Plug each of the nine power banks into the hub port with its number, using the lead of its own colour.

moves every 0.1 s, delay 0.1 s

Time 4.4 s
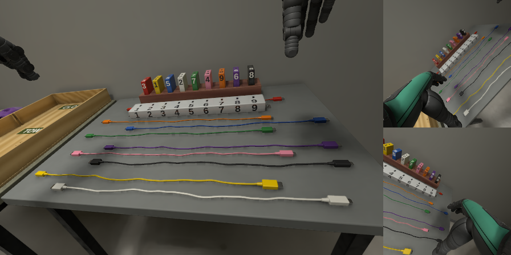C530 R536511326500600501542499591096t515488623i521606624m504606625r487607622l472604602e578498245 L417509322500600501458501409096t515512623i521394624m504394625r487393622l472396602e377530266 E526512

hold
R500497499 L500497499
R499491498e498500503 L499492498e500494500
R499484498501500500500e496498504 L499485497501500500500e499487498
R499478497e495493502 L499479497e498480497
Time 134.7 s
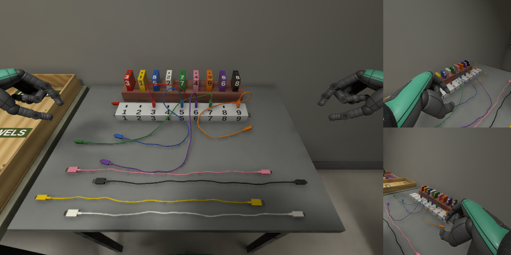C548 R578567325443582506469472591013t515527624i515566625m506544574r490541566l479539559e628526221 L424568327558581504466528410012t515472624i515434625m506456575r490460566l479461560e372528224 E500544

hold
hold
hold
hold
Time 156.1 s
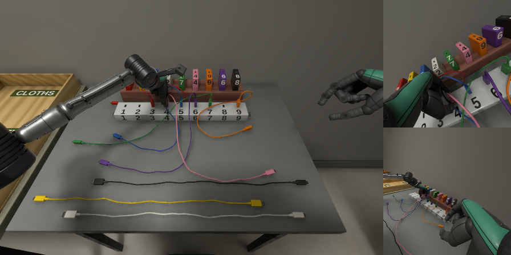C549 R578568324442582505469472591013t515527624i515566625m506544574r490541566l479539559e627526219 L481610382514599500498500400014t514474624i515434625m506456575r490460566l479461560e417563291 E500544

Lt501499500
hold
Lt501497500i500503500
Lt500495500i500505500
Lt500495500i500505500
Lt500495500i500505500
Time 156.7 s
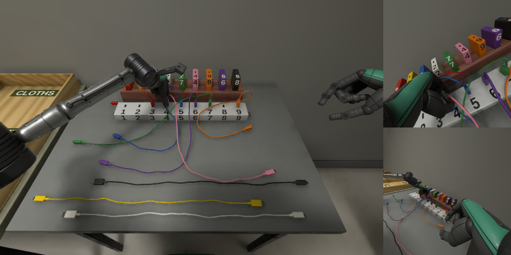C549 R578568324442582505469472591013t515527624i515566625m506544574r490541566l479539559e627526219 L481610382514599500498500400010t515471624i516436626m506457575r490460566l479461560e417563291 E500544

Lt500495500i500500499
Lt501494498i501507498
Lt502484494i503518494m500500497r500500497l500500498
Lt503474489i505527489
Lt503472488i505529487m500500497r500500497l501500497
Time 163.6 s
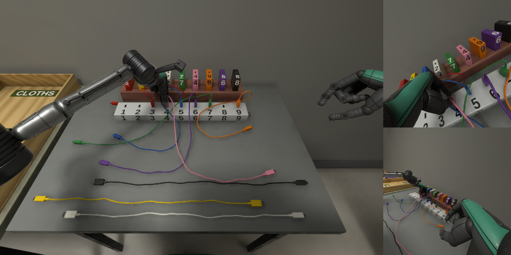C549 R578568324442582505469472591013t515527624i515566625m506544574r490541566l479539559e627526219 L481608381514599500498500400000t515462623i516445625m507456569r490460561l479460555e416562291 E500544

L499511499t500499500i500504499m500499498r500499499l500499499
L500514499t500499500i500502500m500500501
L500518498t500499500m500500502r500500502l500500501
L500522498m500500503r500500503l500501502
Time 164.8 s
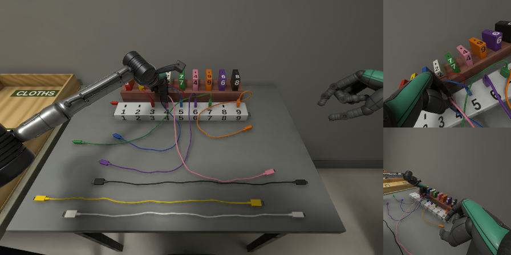C549 R578568324442582505469472591013t515527624i515566625m506544574r490541566l479539559e627526219 L480608382514599501498501400000t515464625i517446625m507456572r490459564l479460558e417562291 E500544

L500503498
hold
Lm500500501
hold
L500503499t500500499i499500500
L500502499t499503500i499496501m500500501r500500501l500500501
L500501499t500507500i499491501
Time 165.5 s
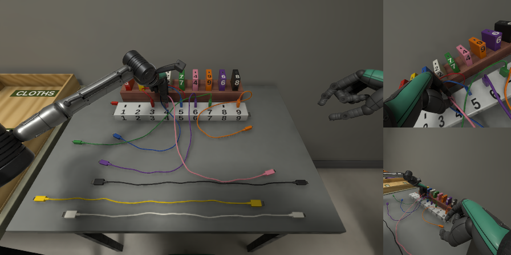C549 R578568324442582505469472591013t515527624i515566625m506544574r490541566l479539559e627526219 L481608382514599500498501400000t515464625i516445625m507456573r490459564l479460558e417562291 E500544

L500499500t500508500i499490500m500500501r500500501
L500494500i499491500
L499487500
L497475499i500499500
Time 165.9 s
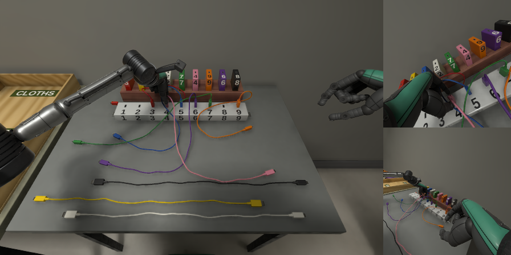C549 R578568324442582505469472591013t515527624i515566625m506544574r490541566l479539559e627526219 L481608381514599500498500400010t515471624i515436626m507456574r490459565l478460559e417562291 E500544

L495462498500500501500e492483504
L492459488500500504500
L489470471499500510500
L487486457499500515500
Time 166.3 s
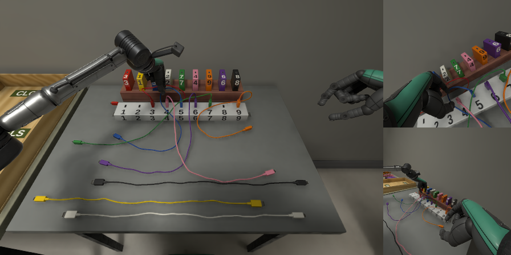C549 R578568324442581505469472591013t515527624i515566625m506544574r490541566l479539559e627526219 L478593378510600500498500400012t515472624i515434626m507456574r490459566l479460559e411556291 E500544

L486499452500500518500
L484509450499500519500
L482513451499500519500e483498489
L480513452499500519500
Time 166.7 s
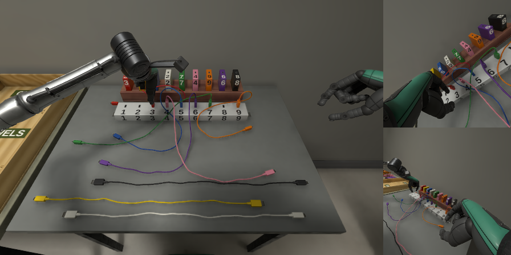C549 R578568324442581505469472591013t515527624i515566625m506544574r490541566l479539559e627526219 L470593359485599501498501400012t515472624i515434626m507456574r490459566l479460559e403555286 E500544

L478513452499500519500
L477513452499500519500
L477513453499500519500
L477513453498500520500
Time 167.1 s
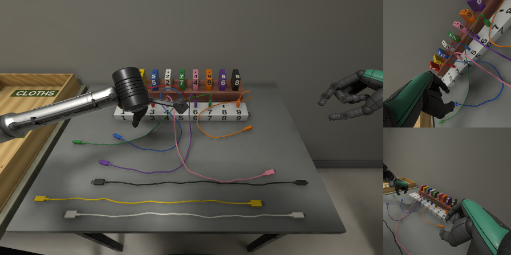C549 R578568324442581505469472591013t515527624i515566625m506544574r490541566l479539559e627526219 L459598339460592502498501400012t515472624i515434626m507456574r490459566l479460559e397556281 E500544

L477514453498500520500e493502492
L479515458499500518500e495502494
L484514467499500514500e497502496
L489515474499500511500e502487508
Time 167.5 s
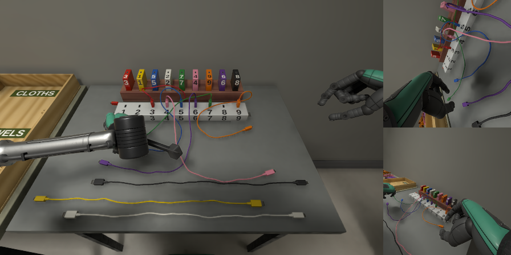C549 R578568324442581505469472591013t515527624i515566625m506544574r490541566l479539559e627526219 L450602324440580502498501400012t515472624i515434626m507456574r490459566l479460559e395556279 E500544

L491516477499500510500e508467522
L490526477500499511500e516468528
L489536478499499511500e524480527
L492533484499500508500e521495518
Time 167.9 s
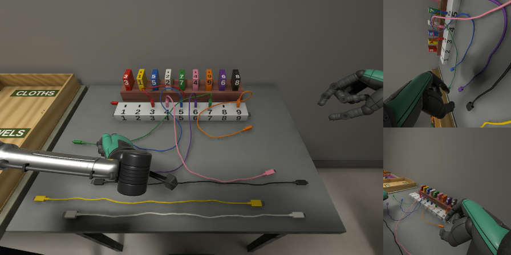C549 R578568324442582505469472591013t515527624i515566625m506544574r490541566l479539559e627526219 L445610313428569502498500400012t515472624i515434626m507456574r490459566l479460559e398547285 E500544

L495523492500500505500e514504509
L498513496e507506503
L499506498
hold
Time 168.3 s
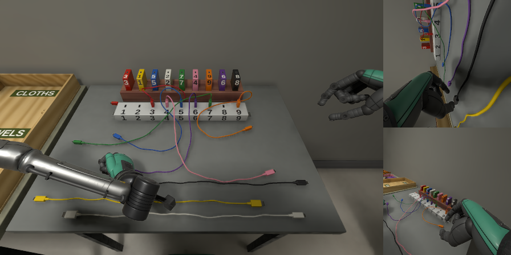C549 R578568324442582505469472591013t515527624i515566625m506544574r490541566l479539559e627526219 L442620309422563502498501400012t515472624i515434626m507456574r490459566l479460559e404547290 E500544

hold
hold
L496502499
L492504498499501500500
L490507498
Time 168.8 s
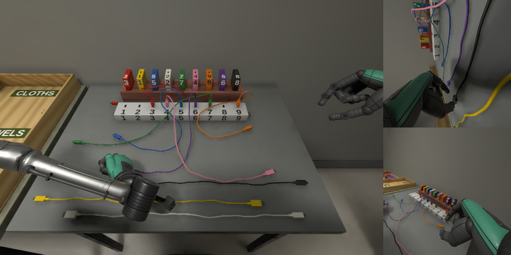C549 R578568324442582505469472591013t515527624i515566625m506544574r490541566l479539559e627526219 L440621309422563502498500400012t515472624i515434626m507456574r490459566l479460559e403547289 E500544

L491509498500501500500
L495510499
L498509500
L500506500
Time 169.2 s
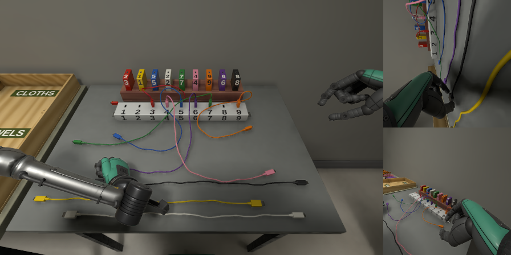C549 R578568324442582505469472591013t515527624i515566625m506544574r490541566l479539559e627526219 L438624308422563502497500400012t515472624i515434626m507456574r490459566l479460559e402548288 E500544

hold
hold
hold
Lt501495500i501506500
hold
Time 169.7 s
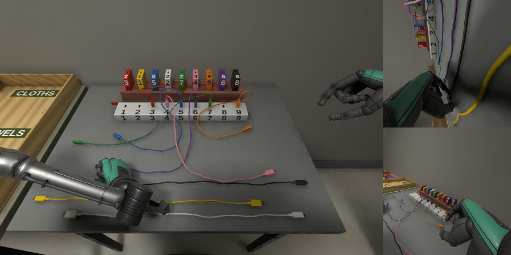C549 R578568324442582505469472591013t515527624i515566625m506544574r490541566l479539559e627526219 L438625309422563503497500400012t514472624i515435626m507456574r490459566l479460559e402549288 E500544

Lt501495500i501507500
Lt501496500i501508499
Lt501496500i501509499
Lt501498499i501507498
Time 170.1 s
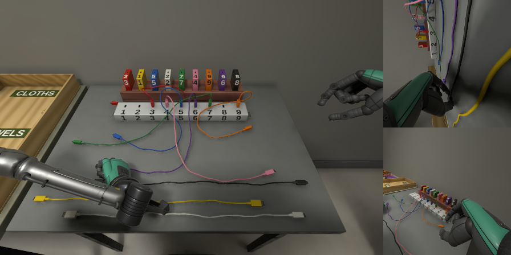C549 R578568324442581505469472591013t515527624i515566625m506544574r490541566l479539559e627526219 L438625309422563503497501400006t514468625i515437627m507456574r490459566l479460559e402549288 E500544

Lt501494498i502511497m500500499r500500499l500500499
Lt502489497i503515495m500500497r500500497l500500497
Ll501500497
Li503516495m500500497r500500497
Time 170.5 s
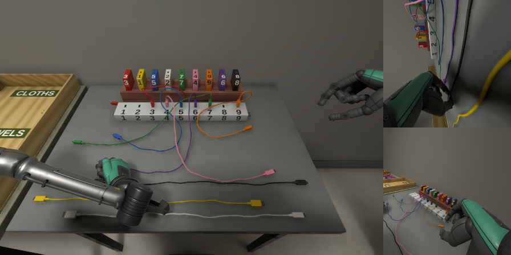C549 R578568324442581505469472591013t515527624i515566625m506544574r490541566l479539559e627526219 L438625309422563503497501400004t515466624i515438627m507456571r490459563l479460557e402549288 E500544

L499499498m500500497r500500497l501499498
L499493498m500500497l500500498
L500487499t501490497m500500497r500500497l500500498
L500483500t500492498i501510497m500500497l500500498e497490500
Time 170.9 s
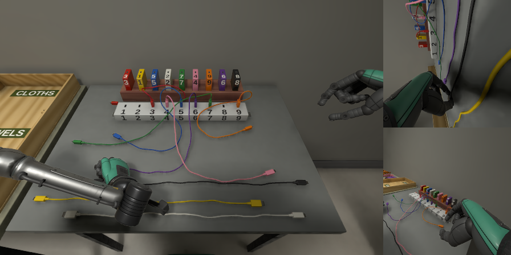C549 R578568324442582505469472591013t515527624i515566625m506544574r490541566l479539559e627526219 L438622308422563502497500400005t515467625i516439626m507456568r491459560l479460554e401547288 E500544

L500486500t500495498i500507498m500500497r499499498e498491501
Ll500499499
Lt501493498m499500500r500499500l500499500
Ll500500501
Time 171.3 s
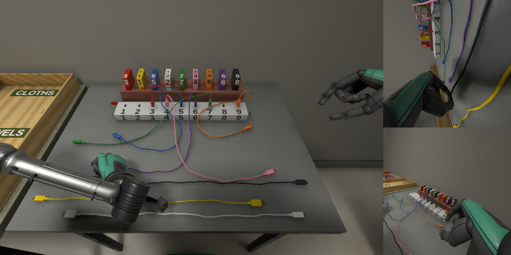C549 R578568324442582505469472591013t515527624i515566625m506544574r490541566l479539559e627526219 L438619308422563502497500400006t514468624i515440626m507456565r490459558l479459553e400545288 E500544

hold
L501495500t501490497i502510497
L501488500t501489497i502511497m500500499r499499499l500499499
L507480505500500498500m500500498r499499498l500499498
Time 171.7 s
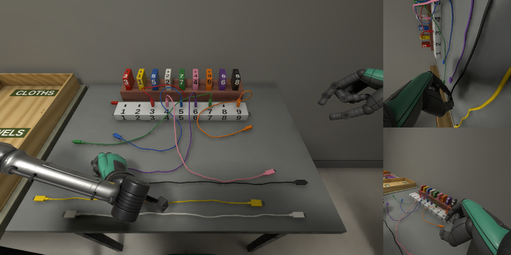C549 R578568324442582505469472591013t515527624i515566625m506544574r490541566l479539559e627526219 L438617308422563502497500400005t515468624i516440626m506456566r490458559l478460554e400544288 E500544

L518474512500500494500
L531475519500500490500m500499498r500499498
L539482523500500488500l500500499e514493511
L542488526500499487500e518496513
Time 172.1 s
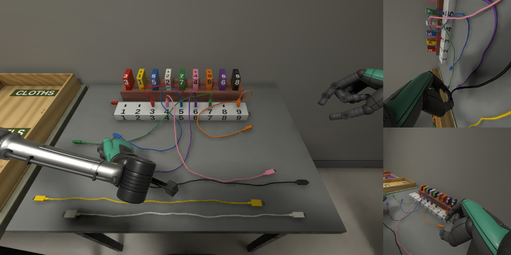C549 R578568324442582505469472591013t515527624i515566625m506544574r490541566l479539559e627526219 L447608313429570502497500400005t515468624i516440626m506455564r490457557l478459552e401541289 E500544

L543489527500500486500e518498512
L543490526500500486500t502487497i502513496e517500511
L542490526501500486500t502485496i502515495e517501510
L542490526501500486500t502483495i502517494e519500510
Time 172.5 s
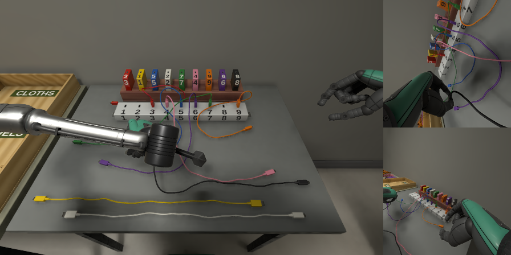C549 R578568324442582505469472591013t515527624i515566625m506544574r490541566l479539559e627526219 L468604325446584501497500400005t515468624i516440626m506455563r490457556l478459551e410540295 E500544

L542491526500500486500t503481494i503519493e519501509
L543490526500500485500t503479493i504521492e520500509
L543491526500500485500t503479492
L542491526501500486500i502522491
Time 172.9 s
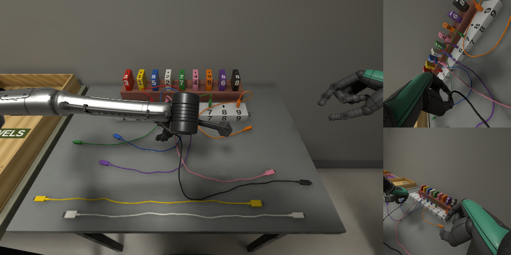C549 R578568324442582505469472591013t515527624i515566625m506544574r490541566l479539559e627526219 L485601334461592500498499400005t515467624i518440626m506455563r490457556l478459551e417540298 E500544

L542491526501500486500
L542491526501500486500
L541491526501500486500
L541492526501500486500e524502505
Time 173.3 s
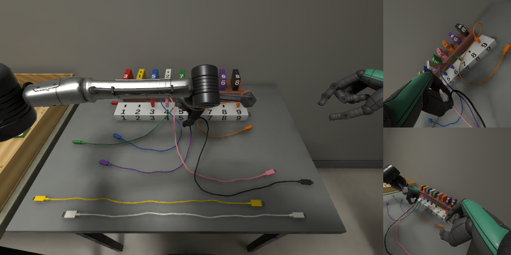C549 R578568324442582505469472591013t515527624i515566625m506544574r490541566l479539559e627526219 L504597345480598500498500400004t514467624i515440626m506455563r490457556l478459551e427542301 E500544

L541493527500500485500e525502504
L540496529500500485500e525504503
L538502532501500485500
L533510535501499485500
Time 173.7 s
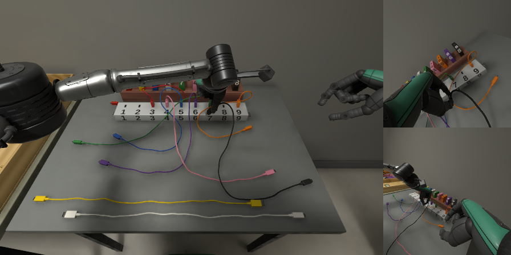C549 R578568324442582505469472591013t515527624i515566625m506544574r490541566l479539559e627526219 L524595357503600499498499400004t515467624i515440626m506455563r490457556l478459551e440544302 E500544

L528518537501499485500
L522523538501500486500
L518524538501500488500
L511521534501499491500
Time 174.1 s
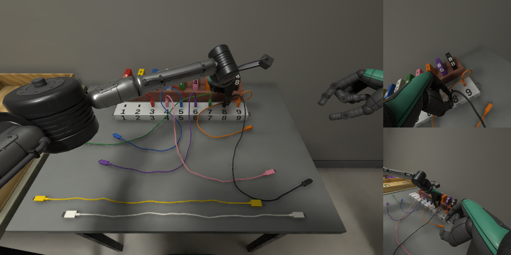C549 R578568324442582505469472591013t515527624i515566625m506544574r490541566l479539559e627526219 L536603372522597498498499400004t514467624i515440626m506455563r490457556l478459551e452550301 E500544

L505515525502499494500
L501509515
L499504507
L499501503500500500500t503483494i503519493m500500499
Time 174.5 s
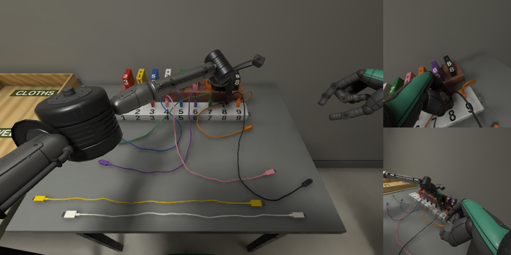C549 R578568324442582505469472591013t515527624i515566625m506544574r490541566l479539559e627526219 L537607380528596499499500400004t514467624i515440626m506455563r490457556l478459551e459552299 E500544

Lt503489497i502513496
Lt503490498i502511497
L500500500501500500500t502490497
L499500500t501489497
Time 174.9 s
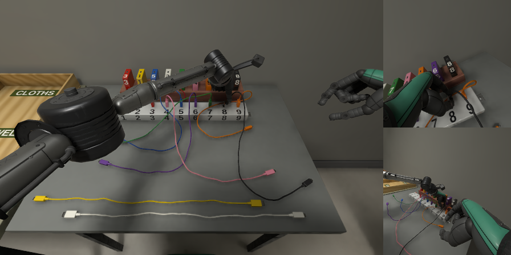C549 R578568324442582505469472591013t515527624i515566625m506544574r490541566l479539559e627526219 L537607380528596499498500400006t516468625i516440626m506455562r490457556l478459551e459552299 E500544

hold
hold
hold
L499500498502500500500
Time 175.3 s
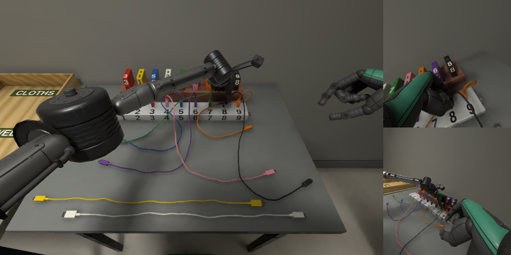C549 R578568324442582505469472591013t515527624i515566625m506544574r490541566l479539559e627526219 L537607380528596500498500400005t515468625i516440626m506455562r490457556l478459551e459552299 E500544

L499501497504500500500
L498503497e493500501
L499505498
L499503500
